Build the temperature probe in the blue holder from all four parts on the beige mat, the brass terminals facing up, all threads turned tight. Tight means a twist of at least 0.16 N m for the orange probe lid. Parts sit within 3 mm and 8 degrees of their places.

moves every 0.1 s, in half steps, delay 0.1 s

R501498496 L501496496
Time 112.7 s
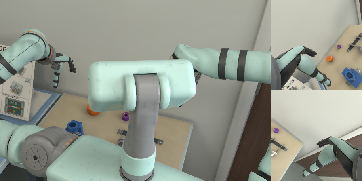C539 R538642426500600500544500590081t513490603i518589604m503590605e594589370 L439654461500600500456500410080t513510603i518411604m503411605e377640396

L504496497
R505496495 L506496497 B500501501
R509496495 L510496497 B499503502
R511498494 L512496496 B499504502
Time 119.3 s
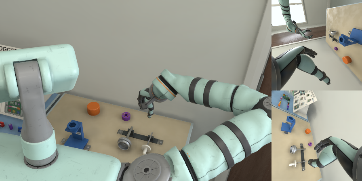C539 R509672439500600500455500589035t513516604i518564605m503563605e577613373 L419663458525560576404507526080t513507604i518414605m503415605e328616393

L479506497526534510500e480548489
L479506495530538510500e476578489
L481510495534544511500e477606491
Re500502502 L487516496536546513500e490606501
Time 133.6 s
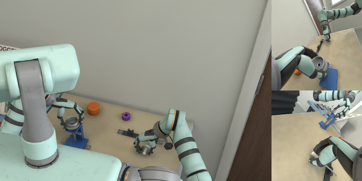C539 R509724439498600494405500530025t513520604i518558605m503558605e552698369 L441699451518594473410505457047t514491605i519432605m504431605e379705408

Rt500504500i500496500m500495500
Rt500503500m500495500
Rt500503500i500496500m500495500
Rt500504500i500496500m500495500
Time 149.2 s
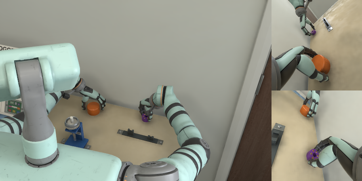C539 R511723487500600499444501583031t513516604i517560605m503559605e546677399 L453724499500600500400500493068t513501604i518420606m504421605e405684432

R450426473500458500500
R432426463500444500500
R423432459500436502500
R419436457500432502500
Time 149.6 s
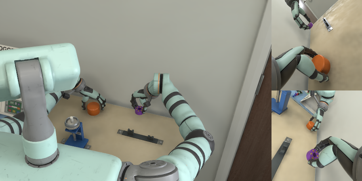C539 R502708482501600500423501564031t513516604i517560605m504559605e548670402 L453724499500600500400500493068t513501604i518420606m504421605e405684432

R419440455498432500500
R417444456498432500500
R417448456498432500500
R419454457498432500500
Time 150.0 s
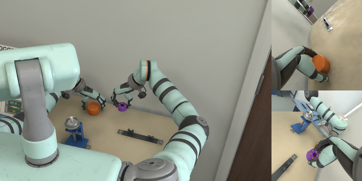C539 R484696473501600500402501518031t513516604i517560605m504559605e543661408 L453724499500600500400500493068t513501604i518420606m504421605e405684432

R419458455498430500500
R419464455498432502500
R419468455500432502500
R419472457500432500500
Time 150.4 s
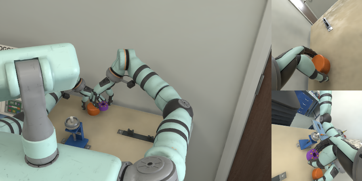C539 R467687464501600500406501467031t513516604i517560605m504559605e530652416 L453724499500600500400500493068t513501604i518420606m504421605e405684432

R419476457500434500500
R421480457500434500500
R427486458500438500500
R447504467500456500500
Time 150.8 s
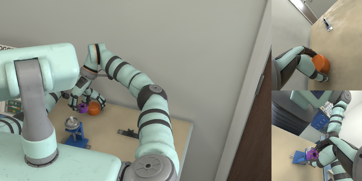C539 R451683456500600500429500429031t513516604i517560605m504559605e509642420 L453724499500600500400500493068t513501604i518420606m504421605e405684432

R471520478502474500500
R490516489502488500500
hold
hold
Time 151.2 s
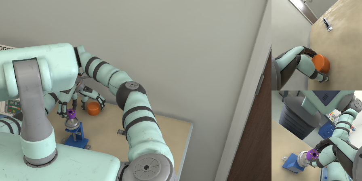C539 R441686451501600500453501412031t513516604i517560605m504559605e497640419 L453724499500600500400500493068t513501604i518420606m504421605e405684432

hold
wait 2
R503498495
hold
hold
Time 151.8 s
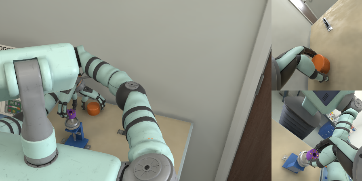C539 R441686451501600501453501412031t513516604i517560605m504559605e497640419 L453724499500600500400500493068t513501604i518420606m504421605e405684432

hold
R503500493500498502500
R503504493499498506500
R503506495
R503508495
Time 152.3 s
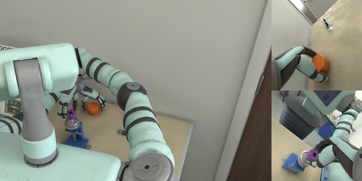C539 R441686451499600500454499411031t513516604i517560605m504559605e498641419 L453724499500600500400500493068t513501604i518420606m504421605e405684432

R503508495
R501508496
R501508496
R501508496
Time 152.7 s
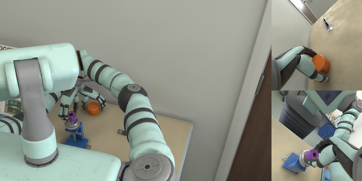C539 R441689451498600500454499411031t513516604i517560605m504559605e498642419 L453724499500600500400500493068t513501604i518420606m504421605e405684432

R503508495
R503508495
R501508496
R501508496
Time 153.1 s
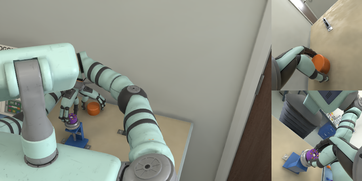C539 R441691451498600500454499411031t513516604i517560605m504559605e498644418 L453724499500600500400500493068t513501604i518420606m504421605e405684432

R501508496
R501506496
R501504496
R501496496
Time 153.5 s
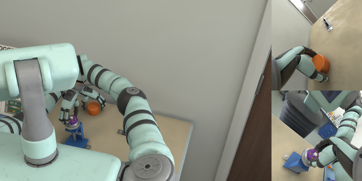C539 R441694451498600500454499411031t513516604i517560605m504559605e498645418 L453724499500600500400500493068t513501604i518420606m504421605e405684432

hold
hold
hold
hold
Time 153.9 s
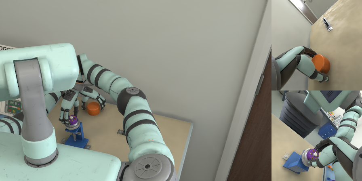C539 R441693451498600500454499411031t513516604i517560605m504559605e497645418 L453724499500600500400500493068t513501604i518420606m504421605e405684432

hold
R503496495t500512498i500492499m500496499 L501496496t500495500i500501499m500503500
Rt500504500i500498500m500499500 L503494495t500490500i500507499m500509500
R503494495t500499500i500501500m500501500 Lt500487500i500511500m500512500
R503490495t500499500i500501500m500501500 Lt500487500i500513500m500512500
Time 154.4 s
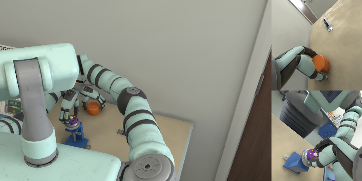C539 R441693451498600500454499411032t513515605i518560605m503559606e498645418 L453723499500600500400500493057t513495604i518424605m504426605e405684432

R503476495t500498500i500502500m500502500 Lt500493500i500513500m500509500
R509460493t500498500i500502500m500503500 Lt500495500i500501500m500501500
R532454485t500494500i500506500m500508500 Lt500486499i500505500m500502499
R559458477t500494500i500508500m500509500 Lt501477497i499509499m500504498
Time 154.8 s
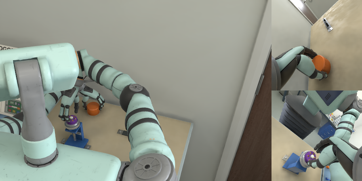C539 R443687450498600500454499411037t513513605i518563605m503562606e500642419 L453723499500600500400500493051t513494604i518430606m504430606e405684432

R581474472t500496500 Lt501477497i499511499m500506499
R592490468 Lt501478496i499513498m500509498
R594498466
R594498464498500500500i500501500 L499492496
